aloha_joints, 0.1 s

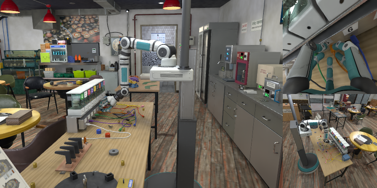R joints 26 72 107 147 53 1, 613 -150 902, 80 9 -60, -59 -7 -80, 33, tips 0 -25 147, 23 -8 146, 14 20 146, -15 20 147, -23 -8 146. Torso joints 919. Base. Camera 51 1639 1418, 12 -97 -21, -99 -12 -1
[0.458, 1.258, 1.870, 2.561, 0.920, 0.009, 0.21, 0.000, -0.025, 0.147, 0.023, -0.008, 0.146, 0.014, 0.020, 0.146, -0.015, 0.020, 0.147, -0.023, -0.008, 0.146, 0.919, 0.000, 0.000, 0.000]

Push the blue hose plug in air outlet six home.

[0.521, 1.218, 1.881, 2.475, 0.896, 0.033, 0.21, 0.000, -0.025, 0.147, 0.024, -0.007, 0.147, 0.014, 0.020, 0.146, -0.015, 0.020, 0.146, -0.023, -0.008, 0.145, 0.919, 0.000, 0.000, 0.000]
